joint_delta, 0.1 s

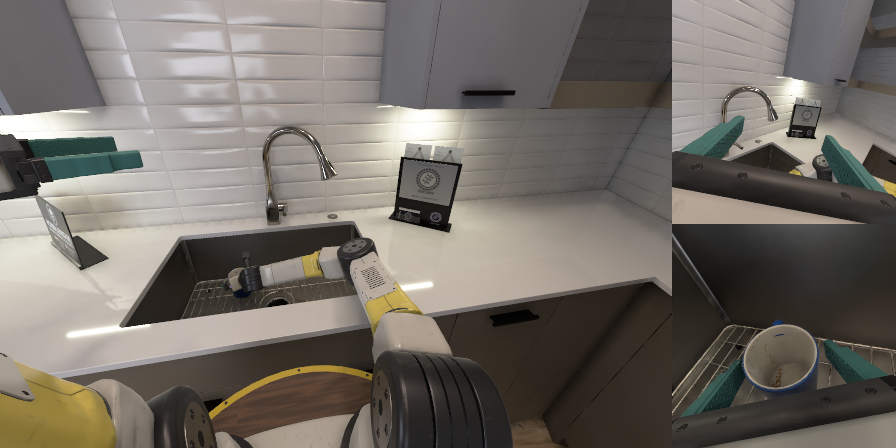R joints 11 97 62 79 26 -42 80, 792 217 747, 72 38 -58, 47 -88 0, 110. L joints 18 -15 -31 123 70 90 60, 417 248 1338, 65 -76 -7, -76 -65 -6, 110. Camera -46 -16 1429, 86 -17 -48, -19 -98 0

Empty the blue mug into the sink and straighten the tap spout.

R512468506545522478499500
